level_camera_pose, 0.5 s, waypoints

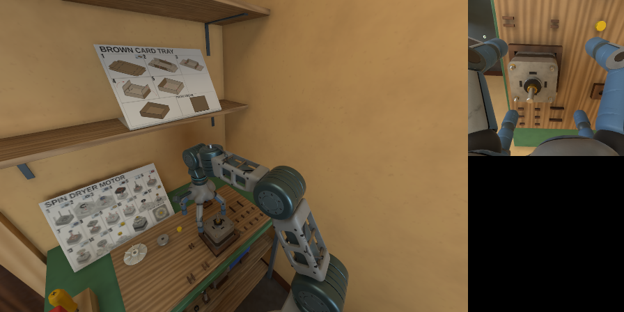R -121 532 470, 0 100 0, 0 0 100, 135, tips 0 -76 158, 78 0 158, 0 78 158, -77 0 158. Base. Camera 728, 0 50 87, 100 0 0
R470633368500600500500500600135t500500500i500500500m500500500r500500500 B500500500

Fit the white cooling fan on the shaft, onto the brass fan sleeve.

R443644361500600500501500600099t500516500i479500500m500479500r519500500
